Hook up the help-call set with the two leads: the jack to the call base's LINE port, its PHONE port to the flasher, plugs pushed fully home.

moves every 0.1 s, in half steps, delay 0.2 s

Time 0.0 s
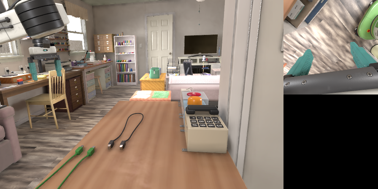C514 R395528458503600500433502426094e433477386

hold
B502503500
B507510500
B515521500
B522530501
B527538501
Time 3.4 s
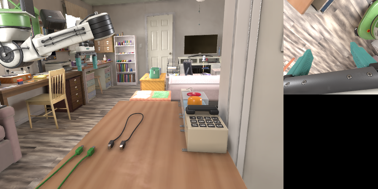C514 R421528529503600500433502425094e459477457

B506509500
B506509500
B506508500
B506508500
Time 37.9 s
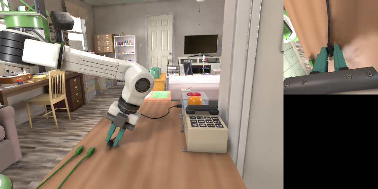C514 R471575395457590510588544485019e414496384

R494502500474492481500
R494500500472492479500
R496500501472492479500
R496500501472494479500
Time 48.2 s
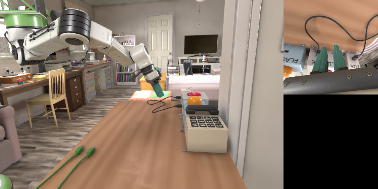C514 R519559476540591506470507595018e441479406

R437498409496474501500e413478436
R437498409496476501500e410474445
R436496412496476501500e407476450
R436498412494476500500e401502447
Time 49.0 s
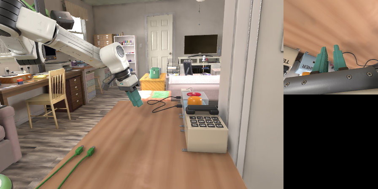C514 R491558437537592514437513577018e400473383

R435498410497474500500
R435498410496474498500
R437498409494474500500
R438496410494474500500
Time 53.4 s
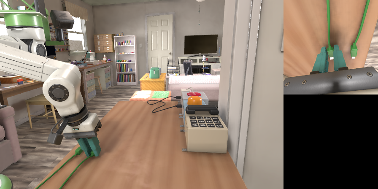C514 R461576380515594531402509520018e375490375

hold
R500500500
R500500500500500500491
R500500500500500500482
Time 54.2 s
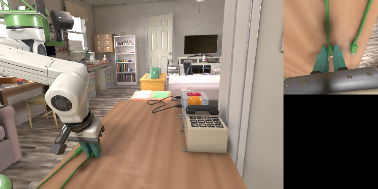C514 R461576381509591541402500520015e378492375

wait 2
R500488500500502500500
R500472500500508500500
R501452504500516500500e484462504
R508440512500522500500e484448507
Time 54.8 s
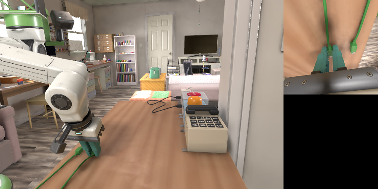C514 R461574380510591541403500523015e377491375

R522450532500530500500
R535470552500534500500
R543488564500536500500
R547496568501536499500e525462509
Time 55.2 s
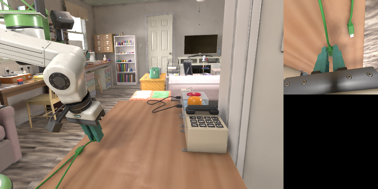C514 R466564387518591537409500542015e375481377

R549500570501538499500
R547498568500538500500e535468511
R547498568500536500500e532490505
R549498570500536500500e532502503
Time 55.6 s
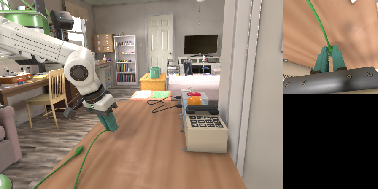C514 R476563401527591531424500565015e382473379

R549500570500538500500e539504504
R549500570500538500500e544514503
R549498570501538499500e548516504
R549498570501538499500
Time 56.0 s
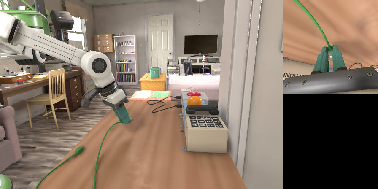C514 R487563418535591522447500585015e391475380

R549498570499538499500
R549498570499538499500
R549498567501538499500
R552500564501538499500
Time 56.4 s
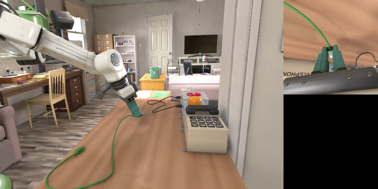C514 R496563431540591512468501595015e404479382

R560504556500538500500e585526535
R568510546500536500500e585522541
R568514532500530500500
R569516518500526500500
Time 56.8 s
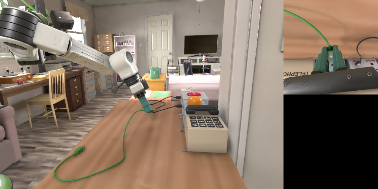C514 R511565444542591501497500600015e422485389

R569518507500522500500
R565516499500518500500e548524534
R550514497499512499500e533512527
R533510497500508497500
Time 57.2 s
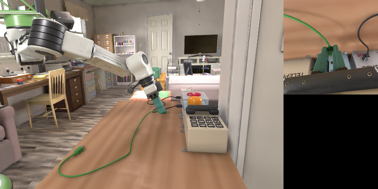C514 R525568445541591494513501599015e434491398

R516506496
hold
hold
hold
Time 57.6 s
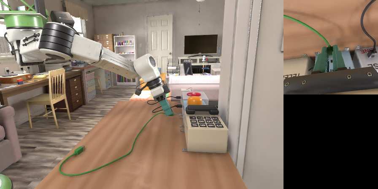C514 R528570445542591493515500599015e437492400

R507498496
R517496492500502500500
R521498494
R520498495
R519498496
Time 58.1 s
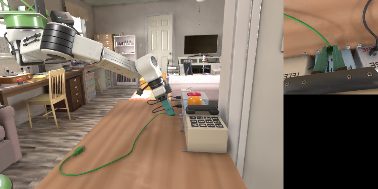C514 R531569443541591493516500599015e438492401

R519498496
R520500498
R519500496
R520500498
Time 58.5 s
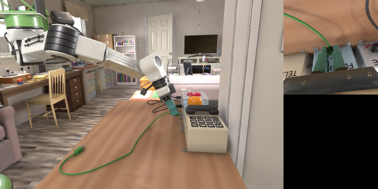C514 R535569443541591493516500599015e440493403

R521500496500500497500
R516500496
R511500498
Re504494504
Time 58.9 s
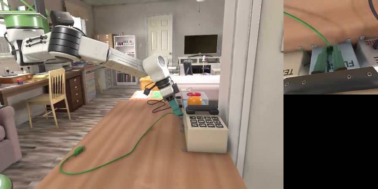C514 R538569442542591493516500599015e442494404

hold
hold
R514502498499500496500
R521502496
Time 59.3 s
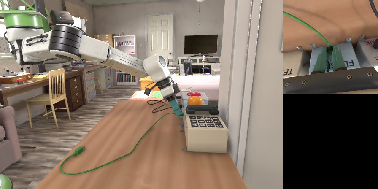C514 R538569442541591493516500599015e442493405

R523502495
R520502495499500493500
R516500496
hold
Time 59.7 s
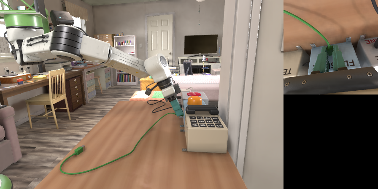C514 R539570442542591493516500599015e442494405

hold
R506500500500500497500
R499500501500500500500
R497498500
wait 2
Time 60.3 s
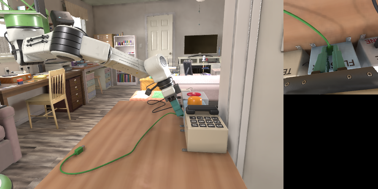C514 R539570442542591493516500599015e442494405

R497500500500500500510
R497500500500500500508
hold
hold
R500498500
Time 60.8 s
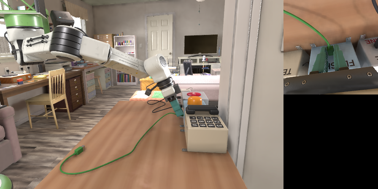C514 R539570442542591493516500599025e442494405

hold
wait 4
R494488500500496500500
R486476500501492501500
R472460496503482503500
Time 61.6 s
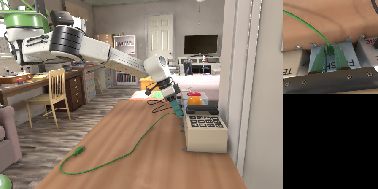C514 R538569442542591494515500599023e442493404

R456452491504474502495e453460462
R439460472506468503500e435466448
R424478454506466503500e420474441
R416490442507464504500e410486439
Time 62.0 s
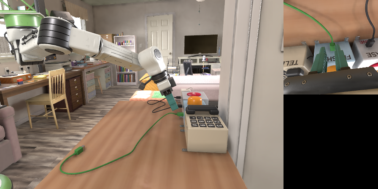C514 R530560440541591503498498600020e433486397

R414494441507462504500e407490445
R414496440507462504500e410492453
R413496439505462506500
R413496439504462507500
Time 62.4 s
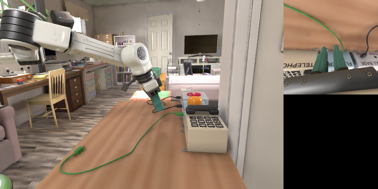C514 R512559427536592517471493596018e413484385

R413496439504462507500
R414496440504462507500e426512476
R416496439504462507500e431510482
R414496438504462507500e438508487
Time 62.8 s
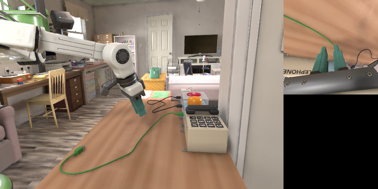C514 R491558413524592530444488582018e396486379

R413498439504462507500
R413496439501462507500
R416496439501464507500e454508494
R416496439501464507500e459498497
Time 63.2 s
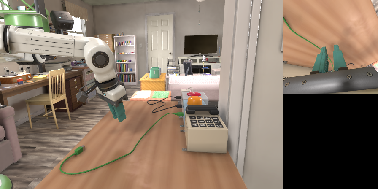C514 R475557401512593536426484566018e383488376

R417498441500462508500
R424500445500462508500
R439504455500462508500
R460512472500466508500
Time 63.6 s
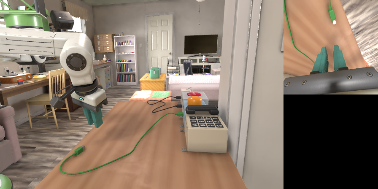C514 R458557389498593538412480544018e374489376

R481516485498470507500e517502501
R493514496498476504500
R499508499500484503500
hold
